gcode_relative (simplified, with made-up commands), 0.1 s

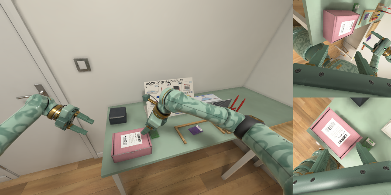R 472 -101 196, 28 38 -88, 82 -58 1, 70. L 530 177 201, -28 -76 -59, 0 -61 79, 70. Base. Camera 158 -22 578, 81 -20 -55, -24 -97 0

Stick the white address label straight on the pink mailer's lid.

T1 G91 G1 X-1.9 Y-6.3 Z4.2
